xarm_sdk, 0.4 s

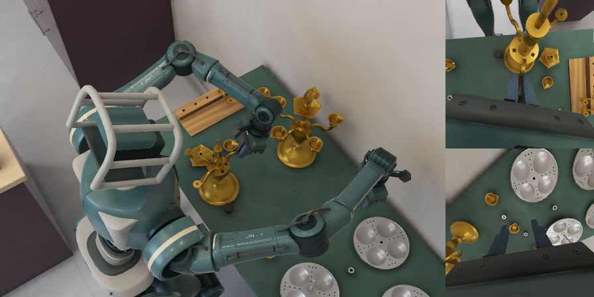R 598 -324 986, -1 -1 -100, -36 -93 1, 46. L 394 12 967, -36 12 -92, 32 95 -1, 7. Base. Camera -124 -665 2403, 29 43 -86, 83 -56 0
right.set_servo_cartesian([598.3, -323.7, 985.9, 179.5, 0.2, -21.4])
right.set_gripper_position(354)
left.set_servo_cartesian([393.8, 12.3, 967.0, -179.5, -22.4, 161.0])
left.set_gripper_position(57)
base.move(0.0, 0.0, 0.0)

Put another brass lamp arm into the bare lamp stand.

right.set_servo_cartesian([598.4, -323.9, 985.9, 179.5, 0.2, -21.4])
left.set_servo_cartesian([390.2, 14.9, 957.1, -180.0, -22.2, 161.2])
left.set_gripper_position(3)
base.move(-0.1, 0.0, 0.0)
